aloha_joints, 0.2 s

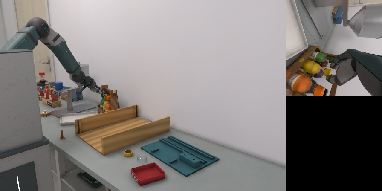R joints 73 44 100 -23 -63, 237 -662 152, -35 -68 -64, 89 -46 0, 29, tips 15 25 124, 24 69 126, 6 69 125. Torso joints 642. Base. Camera -1056 205 555, 70 -67 -26, -69 -72 0
[1.276, 0.766, 1.753, -0.409, -1.101, 0.30, 0.015, 0.025, 0.124, 0.024, 0.069, 0.126, 0.006, 0.069, 0.125, 0.642, 0.000, 0.000, 0.000]

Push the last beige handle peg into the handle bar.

[1.264, 0.719, 1.788, -0.397, -1.099, 0.31, 0.015, 0.025, 0.124, 0.024, 0.069, 0.126, 0.006, 0.069, 0.125, 0.642, 0.000, 0.000, 0.000]
